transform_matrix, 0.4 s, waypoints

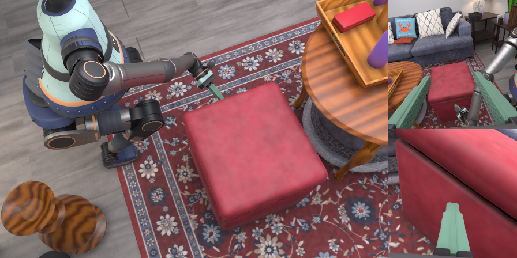R 489 -191 353, 36 -81 -47, -82 -51 25, 0. L 450 96 952, -4 -94 -33, -99 7 -7, 80. Camera 201 -844 1641, 9 40 -91, 94 -35 -7
right matrix: 0.445 -0.821 0.358 0.489 -0.296 -0.512 -0.806 -0.191 0.845 0.253 -0.471 0.353; gripper: 0.000
left matrix: -0.093 -0.995 -0.040 0.450 -0.328 0.069 -0.942 0.096 0.940 -0.075 -0.332 0.952; gripper: 0.080

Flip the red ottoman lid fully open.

right matrix: 0.446 -0.820 0.358 0.489 -0.296 -0.513 -0.806 -0.194 0.845 0.253 -0.472 0.353; gripper: 0.001
left matrix: -0.093 -0.995 -0.041 0.450 -0.328 0.069 -0.942 0.096 0.940 -0.075 -0.332 0.952
